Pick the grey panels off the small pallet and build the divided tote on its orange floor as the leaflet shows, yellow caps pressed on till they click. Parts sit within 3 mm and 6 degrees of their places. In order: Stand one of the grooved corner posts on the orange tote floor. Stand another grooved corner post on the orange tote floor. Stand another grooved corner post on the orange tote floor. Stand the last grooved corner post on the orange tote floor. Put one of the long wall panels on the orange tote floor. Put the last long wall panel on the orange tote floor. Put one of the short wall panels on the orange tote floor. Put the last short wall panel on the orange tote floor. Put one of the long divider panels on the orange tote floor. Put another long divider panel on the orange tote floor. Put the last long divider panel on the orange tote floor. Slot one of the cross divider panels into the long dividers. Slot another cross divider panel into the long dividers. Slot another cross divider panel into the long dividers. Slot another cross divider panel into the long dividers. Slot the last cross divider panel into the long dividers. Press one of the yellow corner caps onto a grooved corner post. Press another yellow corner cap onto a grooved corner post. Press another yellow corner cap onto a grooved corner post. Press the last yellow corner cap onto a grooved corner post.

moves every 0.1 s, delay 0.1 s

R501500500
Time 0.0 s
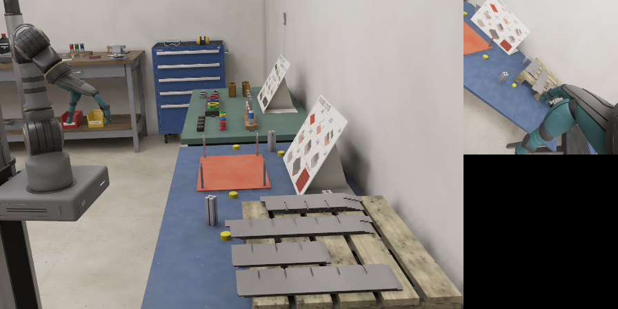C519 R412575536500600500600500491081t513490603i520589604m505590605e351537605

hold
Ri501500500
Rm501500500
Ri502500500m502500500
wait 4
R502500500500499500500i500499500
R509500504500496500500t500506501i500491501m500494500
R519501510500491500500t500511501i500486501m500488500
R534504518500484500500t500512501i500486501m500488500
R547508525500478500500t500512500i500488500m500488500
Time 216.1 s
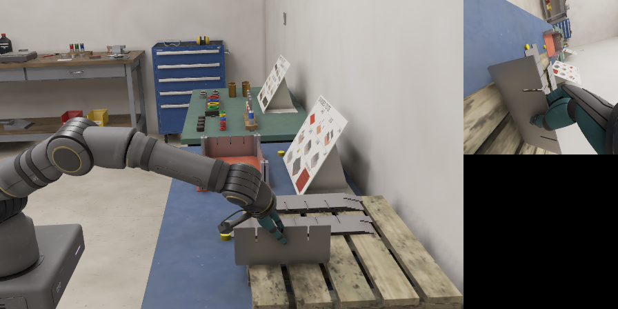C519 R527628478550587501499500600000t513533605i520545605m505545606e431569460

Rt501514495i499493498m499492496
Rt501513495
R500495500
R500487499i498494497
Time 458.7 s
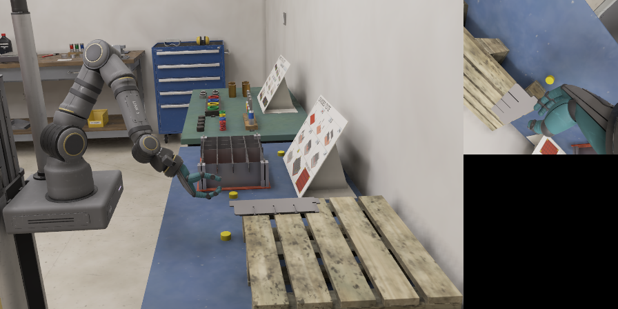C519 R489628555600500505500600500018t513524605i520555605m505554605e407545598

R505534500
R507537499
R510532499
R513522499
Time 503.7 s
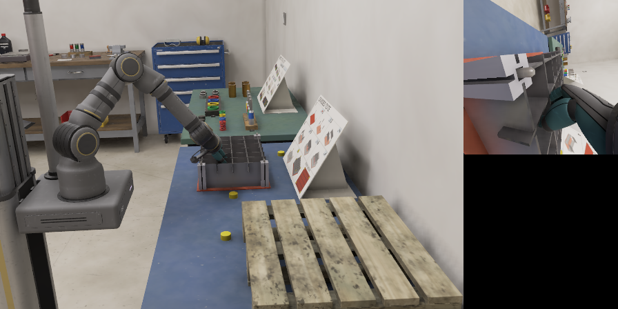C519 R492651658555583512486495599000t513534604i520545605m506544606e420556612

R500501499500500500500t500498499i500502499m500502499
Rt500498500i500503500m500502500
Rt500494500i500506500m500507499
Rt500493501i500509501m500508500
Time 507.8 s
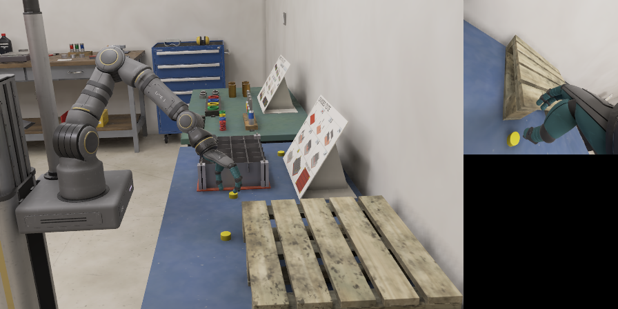C519 R495635562508599489572487432045t513510605i520568605m506569605e411554616

R490526480508531503500
R494520488506523502500
R496514494504515502500
hold
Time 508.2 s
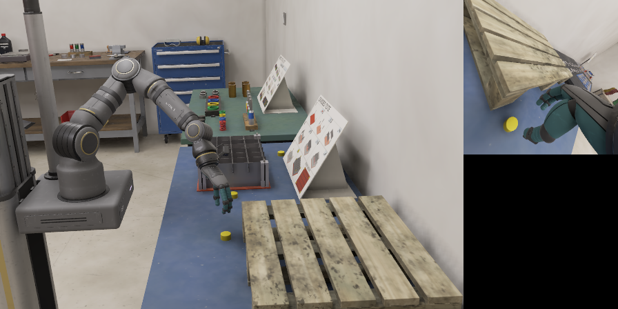C519 R491644554501600498541498409045t513510605i520568605m506569605e421562619

R499503498
hold
hold
R503509500
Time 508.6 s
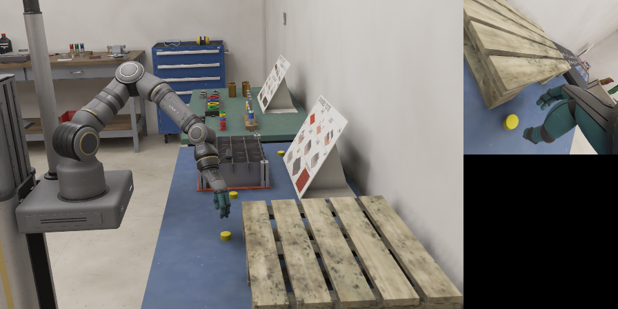C519 R490646553500600500535500406045t513510605i520568605m506569605e423564619

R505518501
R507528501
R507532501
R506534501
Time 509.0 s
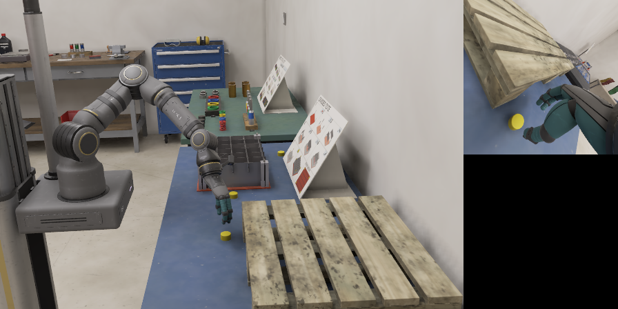C519 R492653553500600500535500406045t513510605i520568605m506569605e426568619

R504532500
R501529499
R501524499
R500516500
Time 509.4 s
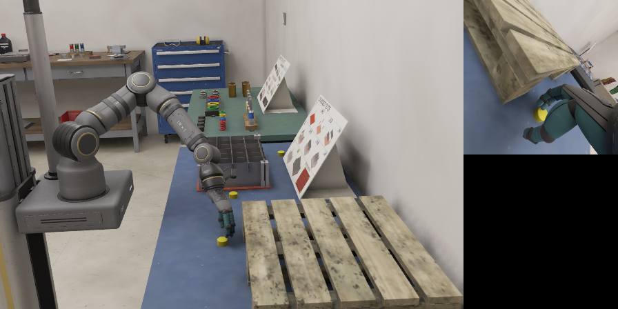C519 R493662554500600500535500406045t513510605i520568605m506569605e430573619

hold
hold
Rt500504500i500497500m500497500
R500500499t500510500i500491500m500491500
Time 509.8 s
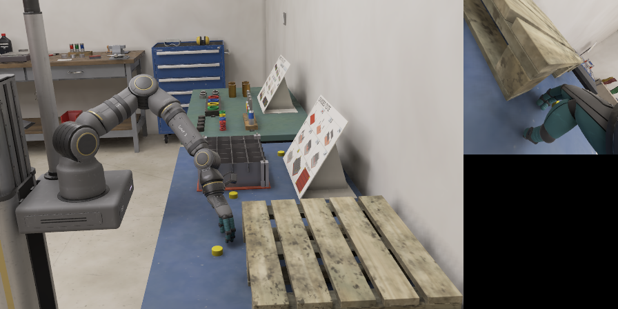C519 R493665554500600500535500406045t513511605i520568605m506569605e431575619

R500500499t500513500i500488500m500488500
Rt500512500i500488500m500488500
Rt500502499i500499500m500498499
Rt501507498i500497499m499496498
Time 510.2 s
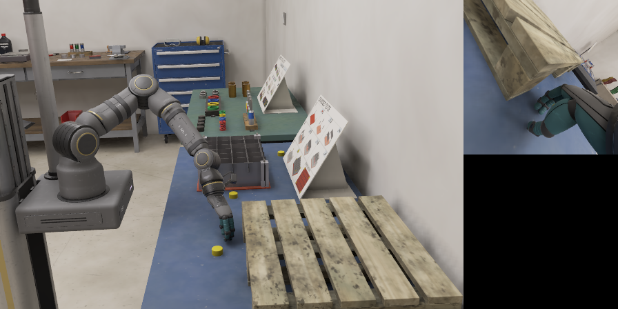C519 R493665554500600500535500406020t513523605i520556605m506556605e431575619

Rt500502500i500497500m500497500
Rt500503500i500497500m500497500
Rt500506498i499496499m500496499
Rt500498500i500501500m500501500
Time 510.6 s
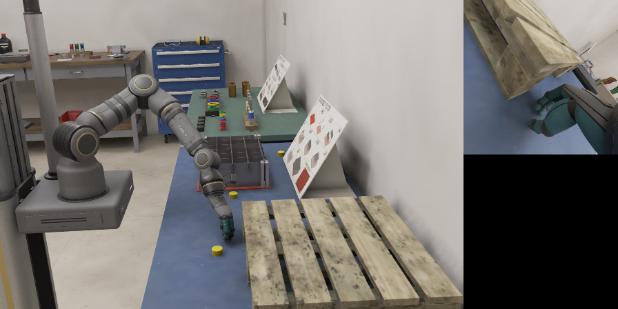C519 R493665554500600500535500406015t513526604i520554605m506554605e431575619

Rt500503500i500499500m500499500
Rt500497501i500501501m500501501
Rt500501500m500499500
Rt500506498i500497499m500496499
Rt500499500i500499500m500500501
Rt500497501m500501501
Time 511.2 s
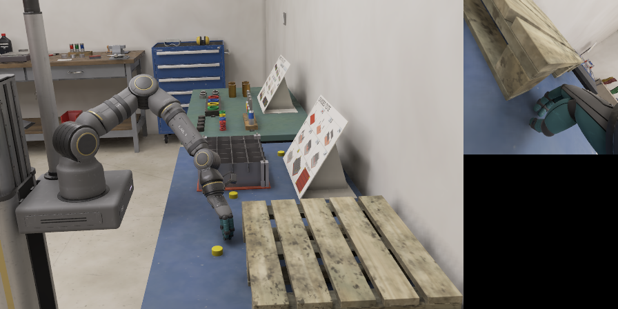C519 R493665554500600500535500406009t513530603i520552605m505551604e431575619

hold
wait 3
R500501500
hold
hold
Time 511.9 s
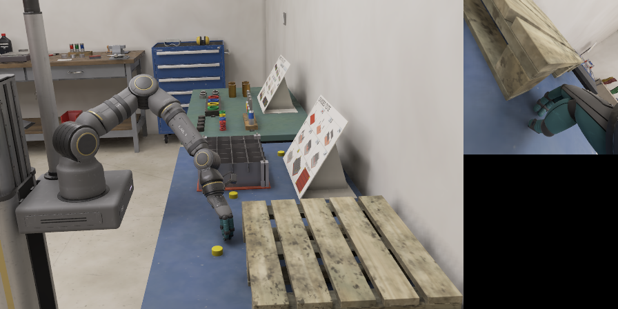C519 R493665554500600500535500406015t513526604i520553605m505553605e431575619

hold
R500490499
R500478498t500497500i500503500m500503500
R498462493t500492500i500509500m500509500
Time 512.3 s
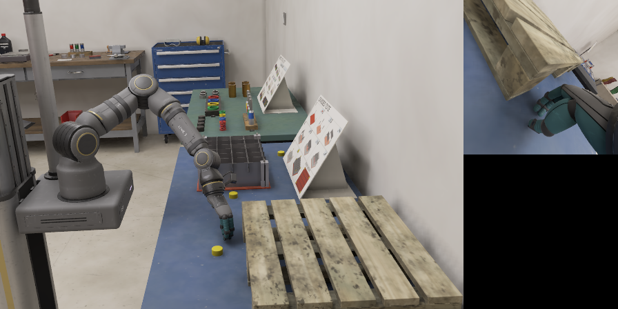C519 R493664554500600500535500406015t513525604i520553605m505553605e431575619

R496450486t500487500i500514500m500514500
R491445472t500487500i500513500m500513500
R486447459
R483463451
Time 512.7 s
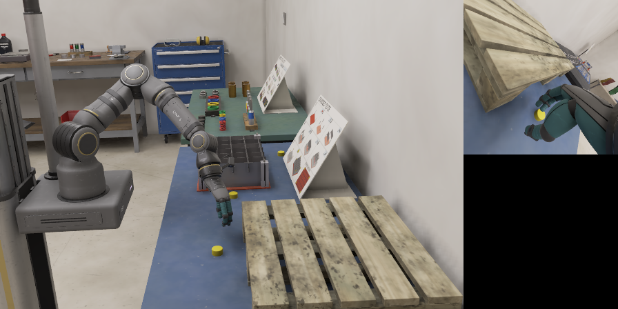C519 R491649549500600500535500406041t513513605i520567605m506567606e427566617

R482481450
R487501462
R492512478
R497513491
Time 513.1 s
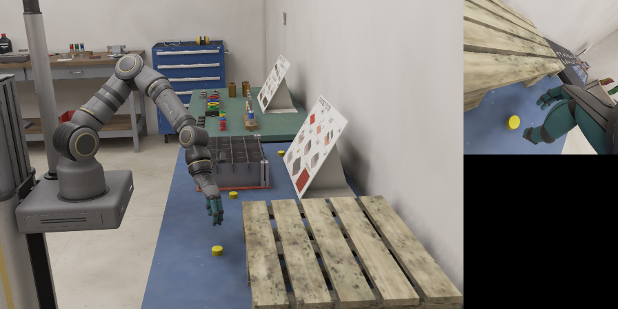C519 R486643534500600500535500406046t513510604i520569605m506569606e427558608

hold
hold
hold
hold
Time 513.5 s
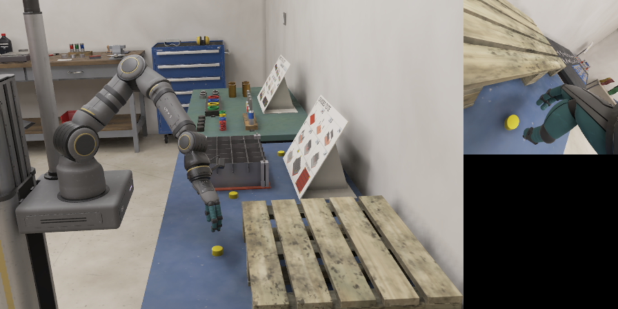C519 R485646533500600500535500406046t513510604i520569605m506569606e428558606

R502509500
R504519500
R506529500
R507534500
R505535500
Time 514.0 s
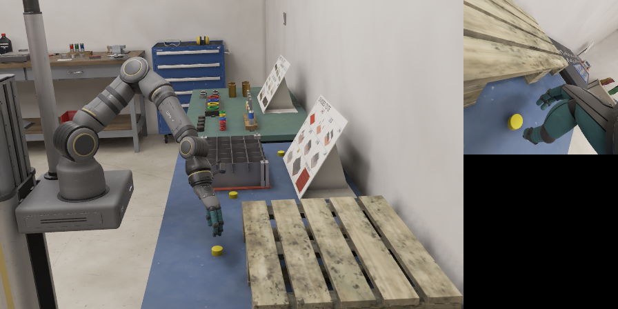C519 R487652533500600500535500406046t513510604i520569605m506569606e433562605

R503534500
R501529500
R500524500
R500516500
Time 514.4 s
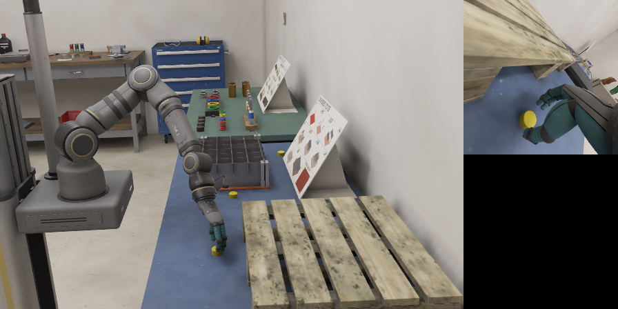C519 R488662533500600500535500406046t513510604i520569605m506569606e437567604

R500509500
hold
Rt500504500i500497500m500497500
Rt500510500i500492500m500491500
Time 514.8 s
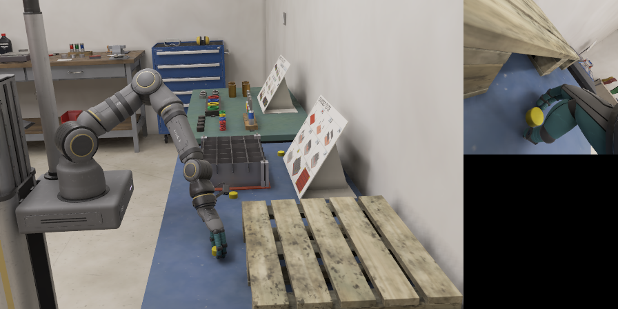C519 R488665533500600500535500406046t513510604i520569605m506569606e438568604

Rt500513500i500488500m500488500
Rt500512500i500488500m500487500
Rt500502500i500499500m500498500
Rt500506498i500498499m500498498
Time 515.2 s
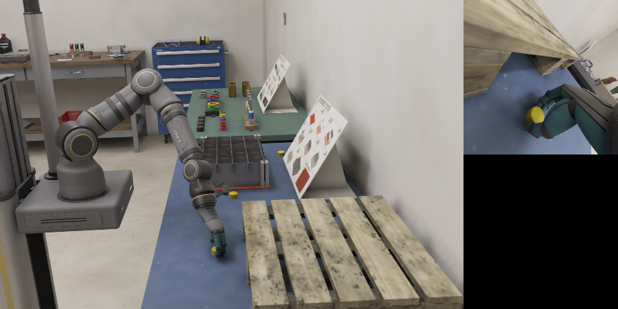C519 R488666533500600500535500406025t513520605i520559606m506558606e438568604

Rt501511496i499496498m500497497
Rt501513497i499494499m500495498
Rt501512497i499493498m499494498
Ri499493499
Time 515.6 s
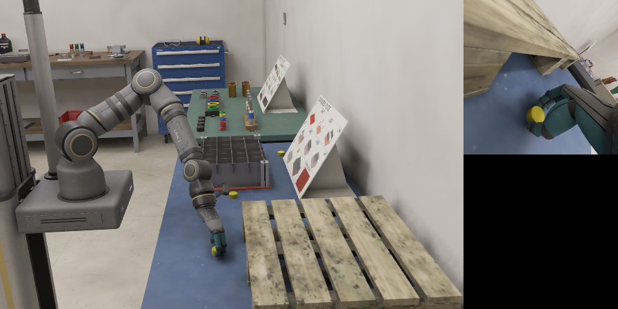C519 R488666533500600500535500406023t513522604i520559605m506558605e438568604

hold
hold
R500490499
R500479500
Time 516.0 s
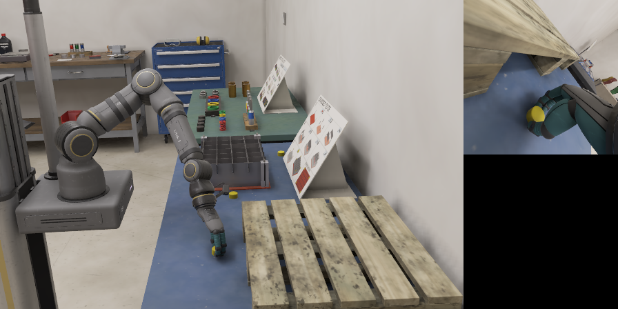C519 R488665533500600500535500406023t513522604i520559605m505557605e438568604

R500464502
R499455507
R496453523
R493457542
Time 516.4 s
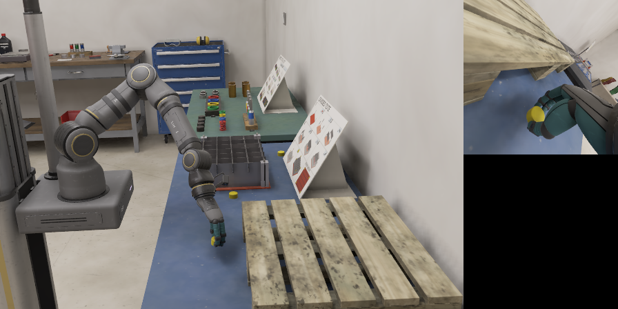C519 R488656534500600500535500406023t513522604i520559605m505557605e434564606

R490466559
R489473569e449503547
R488478573e447508544
R488481574e447511539
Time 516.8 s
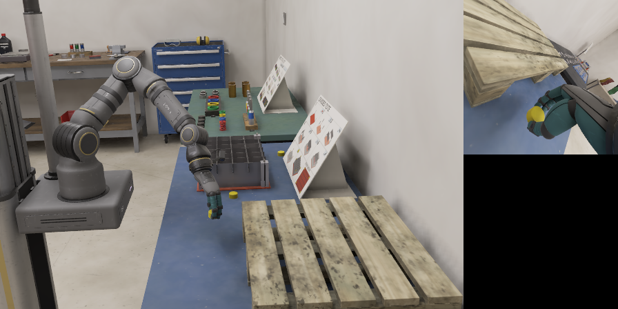C519 R485644550500600500535500406023t513522604i520559605m505557605e420560618

R488483575e448512532
R488485575e450513527
R488486576
R487488576
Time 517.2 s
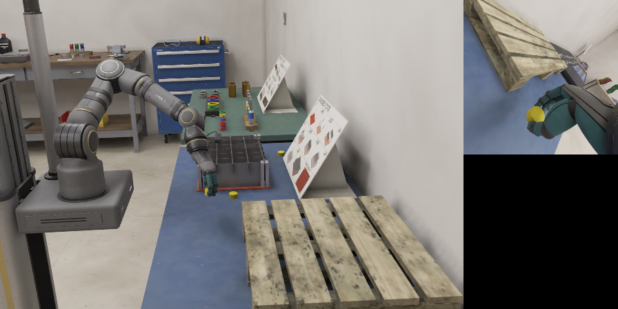C519 R481638577500600500535499406023t513522604i520559605m505557605e399565631

R487489576
R487490576
R488491576
R488492576t500511497i499492498m501495499
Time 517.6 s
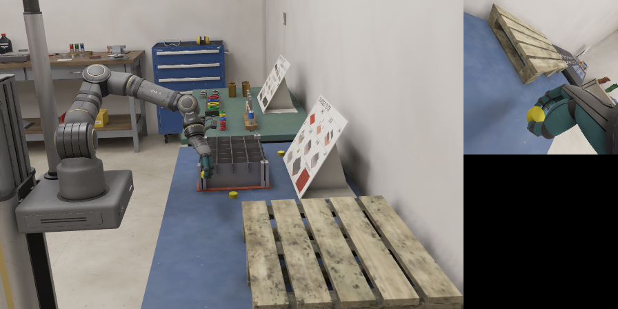C519 R477634599500600499535499406023t513522604i520559605m505557605e390568634

R488494577
R488497576
R488502572
R489506564e501518508
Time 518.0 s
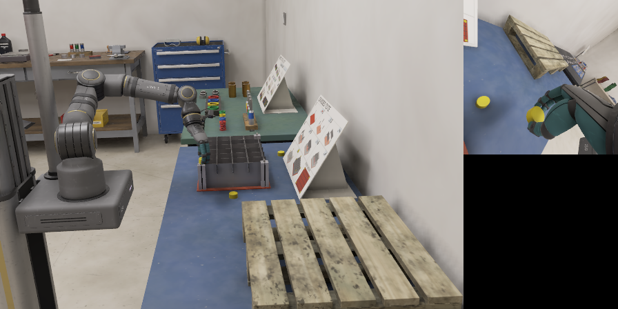C519 R473632624500600499535499406023t512522604i520558605m506557605e385572636

R492511549
R495513533
R497511518
hold
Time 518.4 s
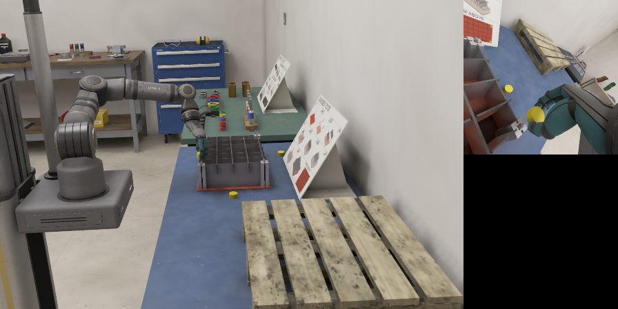C519 R470634641500600499535499406023t512522604i520558605m506557605e385577639

R500502502
hold
hold
R500503498501500499500
R500506498502500497500t502511497
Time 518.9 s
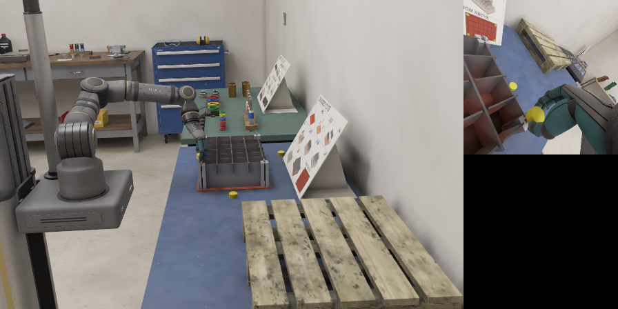C519 R470636644500600500535500406023t512522604i520558605m506557605e386578639

R499509498502500497500
R500509499
R500508498501500499500
R501506499
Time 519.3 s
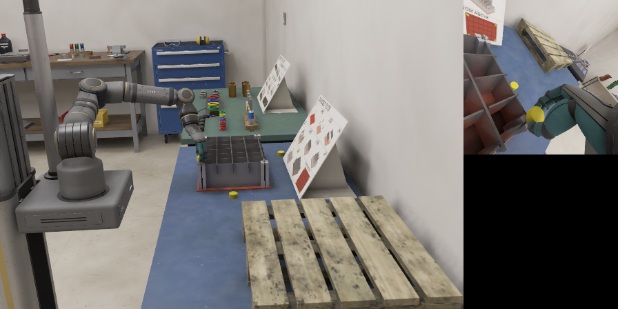C519 R470639643503600501535500406023t513522604i520558605m506557605e384579639

R500504499
hold
hold
hold
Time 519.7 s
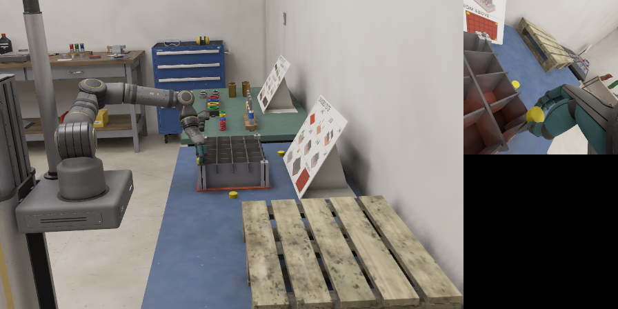C519 R469640643503600502535501406023t513522604i520558605m506557605e384580639

hold
R501502499t503519494i499490497m499492497
R501505499t503524491i498487496m499490496
R501508499t503525491
R501508498t503525491i498486496m500490496
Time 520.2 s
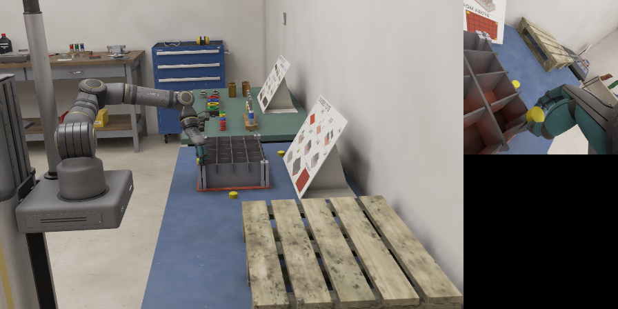C519 R469641643503600502535501406022t513522604i520557605m505556605e384580639

R501508498m500490497
R501510498500500500500
hold
hold
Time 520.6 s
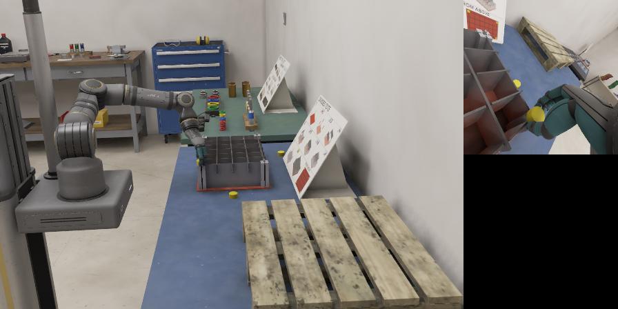C519 R470642643504600502535500406022t513522604i519556605m505555604e384580640

R501505499i499489497m500490496
R501501499
R501498499
R501496499
hold
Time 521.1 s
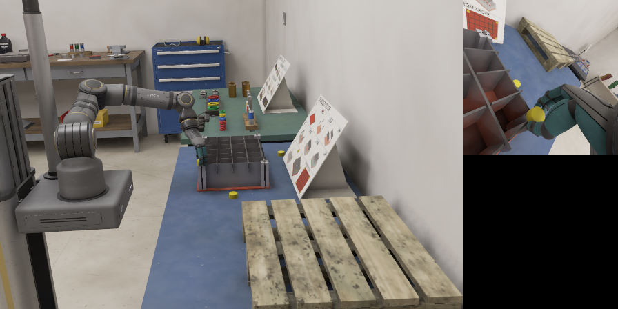C519 R469642643504600502535500406022t513521604i520556605m505555604e384580640

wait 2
Rt501520494i499491498m500492497
Rt500507498i500497499m500497499
Rt500499500i500501500m500501500
Rt500499500
Rt500499500i500502500m500502500
Rt500499500i500503500m500503500
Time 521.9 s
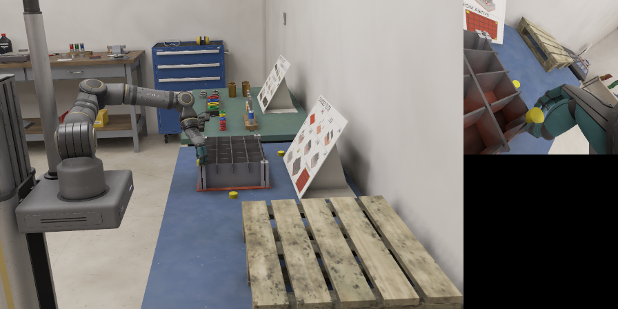C519 R470641643503600502535500406026t513519604i520558605m505557605e384580639

Rt500495500i500506500m500506500
Rt500491499i500508500m500508500
Rt500493500i500506500m500507500
Rt500497500
R500499499
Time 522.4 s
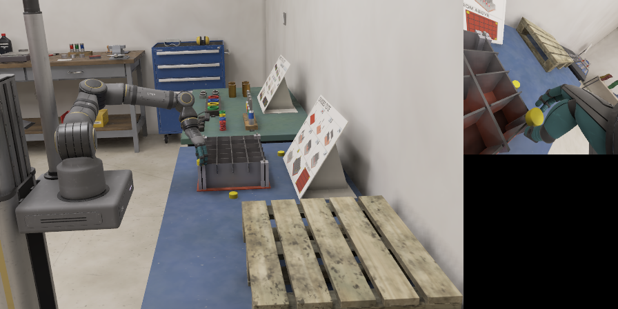C519 R470641643503600502535500406042t513511604i520566605m505565605e384580639

R500493499
R500486499
R501478499
R501473499
